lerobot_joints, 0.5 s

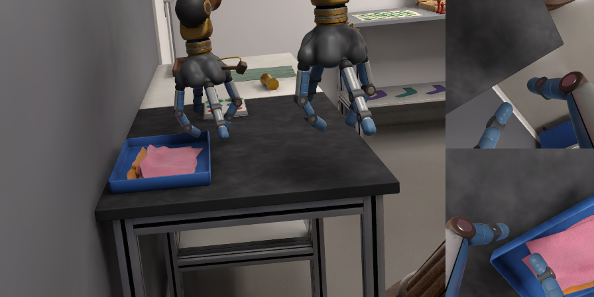R joints 20 64 -101 75 68 -75 49, 680 -9 857, -4 -1 -100, 98 21 -4, 50, tips 0 -35 179, 146 0 157, 0 35 179, -146 0 157. L joints 83 65 -119 129 52 -86 67, 435 318 934, 0 0 -100, -98 -22 0, 37, tips 0 28 179, 146 0 158, 0 -29 179, -145 0 159. Torso joints 504. Base. Camera 643 1527 1255, 1 -96 -28, -100 2 -9
{"right_j1.pos": 19.7, "right_j2.pos": 63.5, "right_j3.pos": -101.3, "right_j4.pos": 75.2, "right_j5.pos": 67.9, "right_j6.pos": -74.8, "right_j7.pos": 48.8, "right_grip.pos": 25, "right_thumb_x.pos": 0.0, "right_thumb_y.pos": -34.6, "right_thumb_z.pos": 178.7, "right_index_x.pos": 145.9, "right_index_y.pos": 0.0, "right_index_z.pos": 157.4, "right_middle_x.pos": -0.1, "right_middle_y.pos": 34.7, "right_middle_z.pos": 179.1, "right_ring_x.pos": -146.1, "right_ring_y.pos": -0.1, "right_ring_z.pos": 157.2, "left_j1.pos": 83.0, "left_j2.pos": 64.6, "left_j3.pos": -119.0, "left_j4.pos": 129.4, "left_j5.pos": 51.9, "left_j6.pos": -86.2, "left_j7.pos": 67.0, "left_grip.pos": 19, "left_thumb_x.pos": 0.0, "left_thumb_y.pos": 28.4, "left_thumb_z.pos": 178.8, "left_index_x.pos": 145.6, "left_index_y.pos": 0.0, "left_index_z.pos": 158.0, "left_middle_x.pos": 0.1, "left_middle_y.pos": -28.6, "left_middle_z.pos": 178.7, "left_ring_x.pos": -144.6, "left_ring_y.pos": 0.0, "left_ring_z.pos": 158.9, "t1.pos": 504.2, "forward.pos": 0.0, "left.pos": 0.0, "turn_left.pos": 0.0}

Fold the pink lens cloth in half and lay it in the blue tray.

{"right_j1.pos": 19.8, "right_j2.pos": 63.2, "right_j3.pos": -101.5, "right_j4.pos": 75.4, "right_j5.pos": 67.1, "right_j6.pos": -74.3, "right_j7.pos": 49.1, "right_grip.pos": 25, "right_thumb_x.pos": 0.0, "right_thumb_y.pos": -34.3, "right_thumb_z.pos": 178.7, "right_index_x.pos": 145.5, "right_index_y.pos": 0.0, "right_index_z.pos": 158.0, "right_middle_x.pos": -0.1, "right_middle_y.pos": 34.4, "right_middle_z.pos": 179.1, "right_ring_x.pos": -146.2, "right_ring_y.pos": -0.2, "right_ring_z.pos": 157.1, "left_j1.pos": 83.0, "left_j2.pos": 64.5, "left_j3.pos": -119.0, "left_j4.pos": 129.3, "left_j5.pos": 52.0, "left_j6.pos": -86.2, "left_j7.pos": 67.0, "left_grip.pos": 19, "left_thumb_x.pos": 0.0, "left_thumb_y.pos": 28.5, "left_thumb_z.pos": 178.8, "left_index_x.pos": 145.6, "left_index_y.pos": 0.0, "left_index_z.pos": 158.0, "left_middle_x.pos": 0.1, "left_middle_y.pos": -28.3, "left_middle_z.pos": 178.8, "left_ring_x.pos": -145.8, "left_ring_y.pos": 0.0, "left_ring_z.pos": 158.0, "t1.pos": 504.2, "forward.pos": 0.0, "left.pos": -0.1, "turn_left.pos": 0.0}
